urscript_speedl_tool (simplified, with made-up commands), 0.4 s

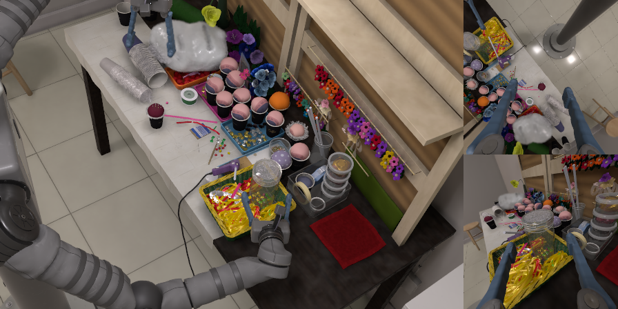R 195 1340 876, 1 31 95, 100 0 -1, 112. L -147 1038 1158, -4 98 -17, -97 0 25, 102. Camera 2234, 6 79 61, 100 -7 0

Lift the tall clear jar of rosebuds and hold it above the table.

right: speedl(in_tool([-0.002, -0.002, 0.102, 0.00, 0.00, 0.00]), a=5)
right: rq_move(25)
left: speedl(in_tool([0.000, 0.000, 0.000, 0.00, 0.00, 0.00]), a=5)
left: rq_move(45)
